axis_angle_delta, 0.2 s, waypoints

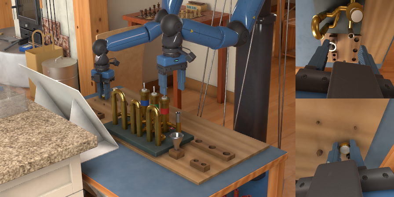R 484 -357 30, -1 0 -100, 32 -95 0, 23. L 569 177 227, 0 -1 -100, -99 16 0, 64. Base. Camera 1667 1337 829, -60 -71 -37, -75 66 -3

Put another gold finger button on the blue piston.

right position: 0.0 0.0 0.0; rotation: 0.91 -0.40 0.11 0.1; gripper: 0.1
left position: 1.0 3.0 -0.8; rotation: 0.00 0.00 1.00 24.5
base: 0.0 0.0 0.0
